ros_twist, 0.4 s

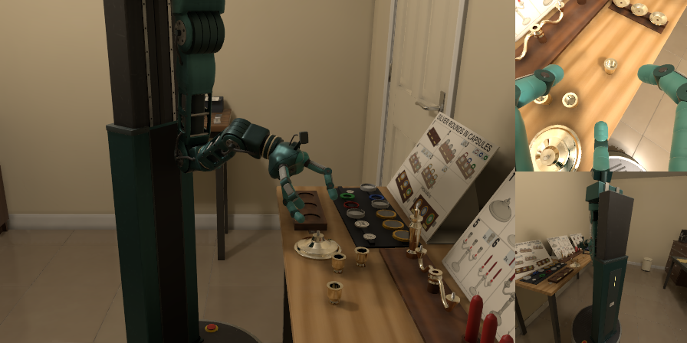R 458 -76 175, 71 -28 -64, -61 -70 -37, 90, tips 0 -54 152, 46 27 153, -46 27 153. Base. Camera 968 -994 602, -55 77 -32, 81 58 0

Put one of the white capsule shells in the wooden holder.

twist: {linear: {x: -0.026, y: 0.222, z: -0.039}, angular: {x: -0.03, y: 0.53, z: 0.46}}
gripper: {position: 0.091}
thumb: {thumb_x: 0.000, thumb_y: 0.000, thumb_z: 0.000}
index: {index_x: 0.000, index_y: 0.000, index_z: 0.000}
middle: {middle_x: 0.000, middle_y: 0.000, middle_z: 0.000}
cmd_vel: {linear: {x: 0.000, y: 0.000}, angular: {z: 0.000}}
